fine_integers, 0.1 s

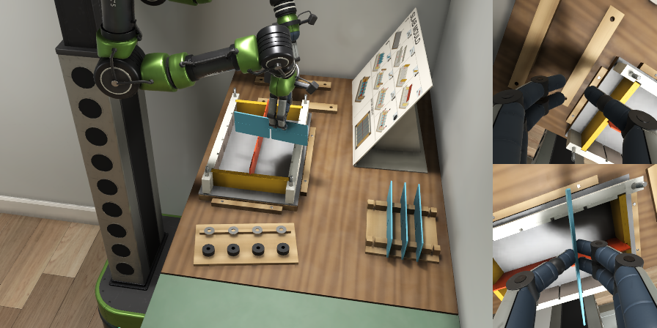R 381 -134 1020, -1 -7 -100, -22 -97 7, 0, tips 0 -6 144, 12 8 146, -12 8 146. L 370 177 1010, 11 10 -99, 42 -91 -4, 22, tips 0 20 145, 12 -19 146, -12 -19 146. Base. Camera 496 -1257 1833, -14 75 -64, 98 17 0
38090,-13436,101964,30504,-3379,35,0,0,-586,14404,1152,764,14598,-1152,807,14586,37015,17692,100950,-29938,-6563,-1963,2166,0,1994,14494,1151,-1887,14636,-1151,-1876,14638,0,0,0

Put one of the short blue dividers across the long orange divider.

35140,-11144,100852,30486,-264,26,0,0,1665,13051,1152,-1236,13498,-1151,-1292,13486,37021,17687,100954,-29940,-6564,-1962,2195,0,1958,14499,1151,-1922,14646,-1152,-1910,14649,0,-1,0
